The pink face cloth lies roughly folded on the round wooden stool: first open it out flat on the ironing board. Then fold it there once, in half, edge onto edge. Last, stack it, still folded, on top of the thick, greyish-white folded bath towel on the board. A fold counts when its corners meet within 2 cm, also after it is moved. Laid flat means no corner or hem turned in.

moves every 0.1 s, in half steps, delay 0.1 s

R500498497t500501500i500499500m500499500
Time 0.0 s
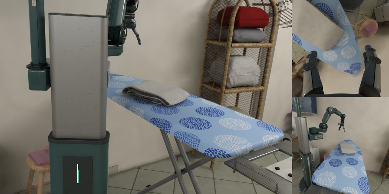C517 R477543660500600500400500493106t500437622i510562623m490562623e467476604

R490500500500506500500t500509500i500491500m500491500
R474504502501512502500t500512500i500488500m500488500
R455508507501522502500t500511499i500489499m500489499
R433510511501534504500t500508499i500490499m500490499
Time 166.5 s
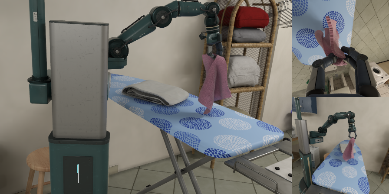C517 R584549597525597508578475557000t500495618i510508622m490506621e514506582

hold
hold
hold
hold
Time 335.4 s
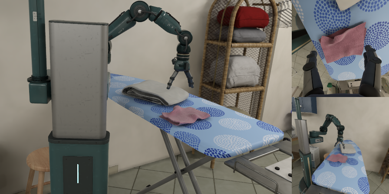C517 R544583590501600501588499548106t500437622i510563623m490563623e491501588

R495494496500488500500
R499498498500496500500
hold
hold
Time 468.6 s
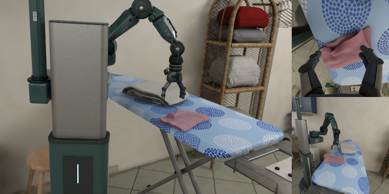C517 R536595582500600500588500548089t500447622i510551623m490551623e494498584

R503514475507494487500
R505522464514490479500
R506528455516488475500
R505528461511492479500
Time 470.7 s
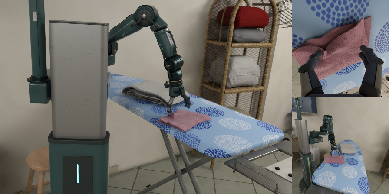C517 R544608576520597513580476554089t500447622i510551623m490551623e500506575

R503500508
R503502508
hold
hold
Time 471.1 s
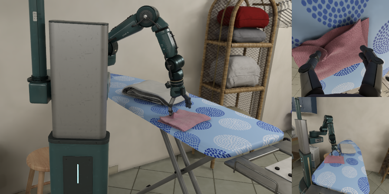C517 R545608577520597513580476554090t500447622i510551623m490551623e501506576

hold
hold
hold
R500498500
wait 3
R494482495t500506500i500496500m500494500
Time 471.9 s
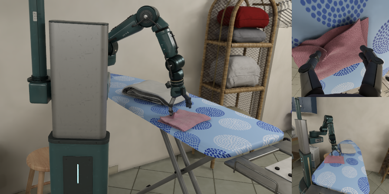C517 R545608577520597513580476554090t500447622i510551623m490551623e501506576

R487466487
R477460467504498495500i500496500
R468466442507494490500t500502501m500497501
R454486417513490485500t500511501i500491501m500491501
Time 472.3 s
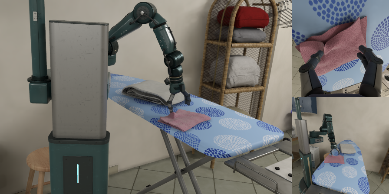C517 R542602572523596515579473555079t500453622i510548623m490546623e494501572

R447508402517486479500t500500501i500498500m500497500
R454528407519486475500t500508500i500492500m500493500
R463540425519490475500t500495499i500503499m500505499
R480546457515494481500
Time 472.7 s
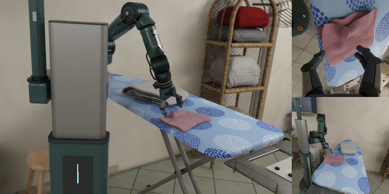C517 R533603555534590528570456557070t500457623i510543624m490541623e487505559

R493548488509498485500
R498540501505500491500i500502500
R500532503m500501500
R500526503
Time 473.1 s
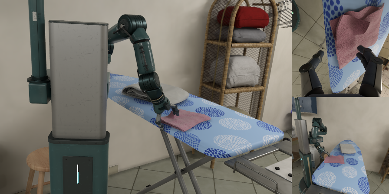C517 R530614549544582537562443553078t500453622i510546623m490546623e486518549

R498526501
R500526500
R500522500
R498512501
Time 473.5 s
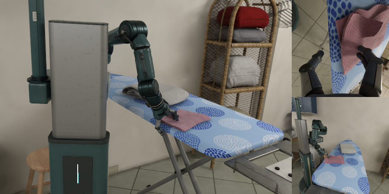C517 R530620550544582537562443553078t500453622i510546623m490546623e488522547

R498504501
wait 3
Ri500499500m500499501
R500502503
hold
hold
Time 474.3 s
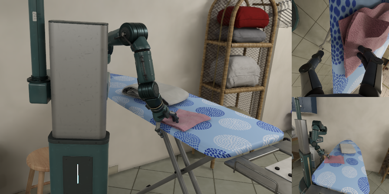C517 R530621550544582537562443553079t500453622i510547623m490547623e488523547

R495502496
R490502493
R484502489i500498501m500498500
R482502486m500497500
R482500486i500496501m500496500
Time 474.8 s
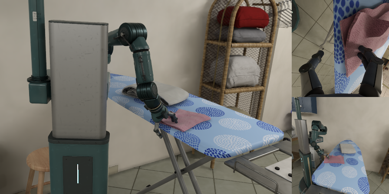C517 R528621548544582537562443553080t500453622i510548623m490548623e486523545

R482500486
R483502488m500496500
R484502489i500496500m500496500
R490500493i500495500
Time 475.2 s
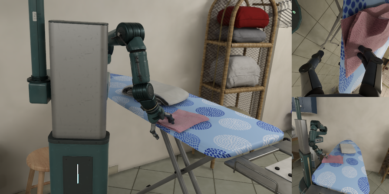C517 R524621545544582537562443553080t500453622i510548623m490547623e484523543

Rm500495500
Ri500495500
Rm500496501
Rt500503500i500494500m500493501
R500492503t500511500i500487500m500486500
R499486506t500511500m500487500
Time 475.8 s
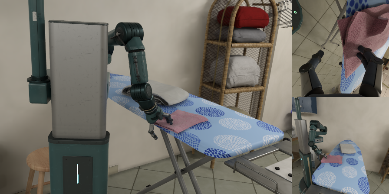C517 R523621544544582537562443553076t500455622i510545623m490545623e483522543

R505486509t500509500i500487500m500488500
R513488513t500505500i500488500m500488500
R518488514t500504500i500489500m500489500
R519490515t500505500i500495500m500495500
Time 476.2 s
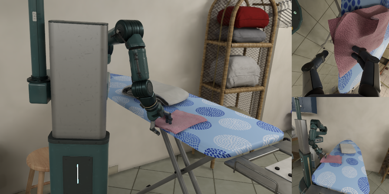C517 R525618546544582537562443553052t500465622i510531623m490531623e484520545

R516488511t500510500i500495500m500496500
R509482505t500508499i500494499m500494499
R504480505t500502500i500498500m500498500
R504480505t500506498i500496499m500496499
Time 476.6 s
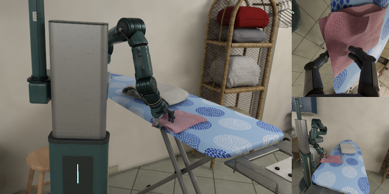C517 R528615548543582537562443554035t500474622i510523623m490523623e485517548

R506484505t500517495i500488497m500488497
R506488505t500504500i500498500m500498500
R504492505t500496501i500504501m500504501
Rt500492503
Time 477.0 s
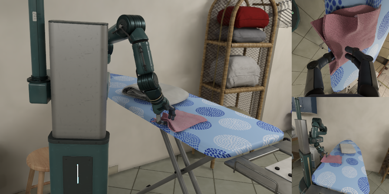C517 R530611549544582537562443554021t500482620i510517622m490517622e485515549

hold
hold
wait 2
Rt500506499i500496500m500496500
hold
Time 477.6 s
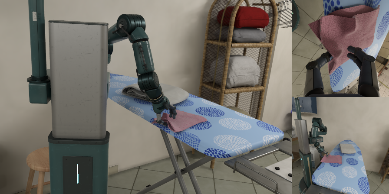C517 R530611549544582537562443554033t500476623i510523623m490523623e485515549

R500502500t500505500i500496501m500496501
Rt500504500i500496500m500496500
Rt500504500i500495500m500495500
Rt500505500i500495500m500495500
